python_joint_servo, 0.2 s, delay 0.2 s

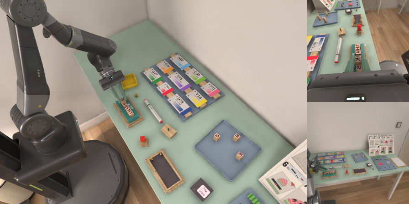R joints -18 36 102 125 -70 136, 423 -21 875, 8 -78 -61, -99 -11 0, 19. Torso joints 390. Base. Camera 378 -638 1651, 17 56 -81, 90 -43 -11
arm.servo_j([-0.321, 0.621, 1.784, 2.179, -1.220, 2.366])
arm.gripper.move(0.019)
torso.move(0.390)
base.move(0.000, 0.000, 0.000)

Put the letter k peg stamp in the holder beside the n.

arm.servo_j([-0.321, 0.673, 1.790, 2.161, -1.186, 2.416])
arm.gripper.move(0.013)
